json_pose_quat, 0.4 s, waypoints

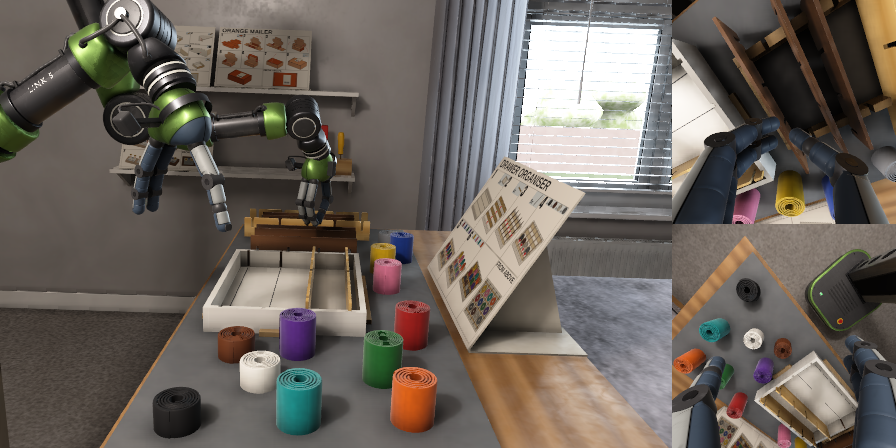R 416 -246 243, 0 0 -100, -82 58 0, 126, tips 0 -75 146, 12 74 147, -12 74 147. L 575 306 108, -4 -3 -100, 56 83 -5, 11, tips 0 14 145, 12 -13 147, -12 -14 147. Base. Camera 607 -985 415, 1 97 -24, 100 0 4
{"right": {"position": [0.416, -0.246, 0.243], "rotation": [0.000, -0.461, 0.887, 0.000], "gripper": 0.126, "thumb": [0.000, -0.075, 0.146], "index": [0.012, 0.074, 0.147], "middle": [-0.012, 0.074, 0.147]}, "left": {"position": [0.575, 0.306, 0.108], "rotation": [0.015, -0.294, -0.956, 0.020], "gripper": 0.011, "thumb": [0.000, 0.014, 0.145], "index": [0.012, -0.013, 0.147], "middle": [-0.012, -0.014, 0.147]}, "base": [0.000, 0.000, 0.000]}

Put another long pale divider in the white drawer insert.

{"left": {"position": [0.574, 0.450, 0.096], "rotation": [0.002, -0.034, -0.999, 0.023], "gripper": 0.010}}
